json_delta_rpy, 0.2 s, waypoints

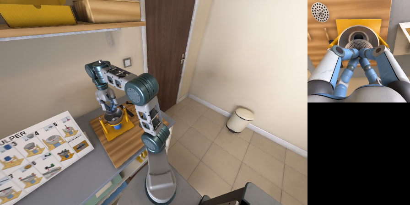R 541 -28 232, 0 0 -100, 78 63 0, 7, tips 0 -12 157, 13 0 157, 0 13 157, -13 0 157. Base. Camera 0 105 701, 54 -52 -66, -70 -72 0

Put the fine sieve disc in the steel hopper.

{"arm": {"position": {"x": 0.7, "y": -0.7, "z": -13.1}, "rotation": {"roll": 0.0, "pitch": 0.1, "yaw": -0.1}, "grip": 0.00, "thumb": {"thumb_x": 0.0, "thumb_y": 8.7, "thumb_z": -4.7}, "index": {"index_x": -14.0, "index_y": 0.0, "index_z": -7.8}, "middle": {"middle_x": 0.0, "middle_y": -15.3, "middle_z": -8.1}, "ring": {"ring_x": 13.5, "ring_y": 0.0, "ring_z": -7.7}}}
